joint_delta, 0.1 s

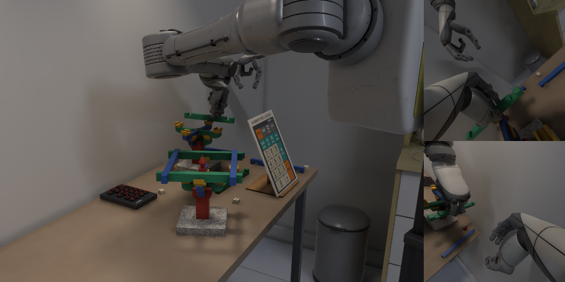R joints 49 54 -34 91 70 -69 1, 746 -315 1042, 0 0 -100, 83 56 0, 36, tips 14 25 134, 26 77 135, 7 77 135, -11 43 71. L joints 75 21 -78 79 64 -44 4, 718 -124 962, 20 6 -98, -32 95 -1, 9, tips 16 -37 134, 25 -62 135, 7 -62 136, -11 -47 60. Torso joints 790. Base. Camera -317 814 1288, 72 -64 -29, -66 -75 0

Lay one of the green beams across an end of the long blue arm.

Rt500500500m500500500r500500499 L498497499497497502500491t497487496i499506498m499506498r500501500 B500500500
